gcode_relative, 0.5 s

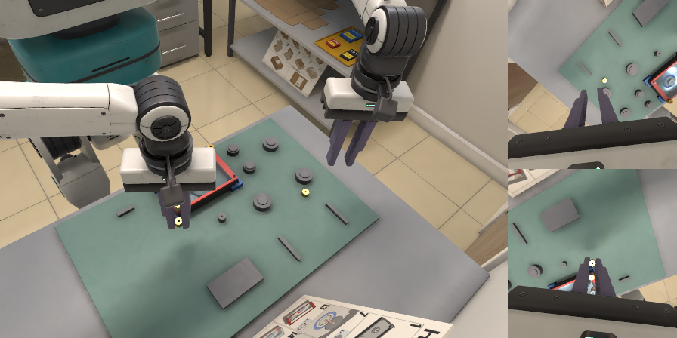R 471 -73 79, 0 0 -100, -60 -80 0, 13. L 578 222 137, 0 0 -100, -63 -78 0, 24. Base. Camera 767 -222 634, -42 46 -78, 66 75 9

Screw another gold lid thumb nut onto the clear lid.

T1 G91 G1 X-73.8 Y17.8 Z3.2 A-0.1 B-0.1 C20.4 S0.1
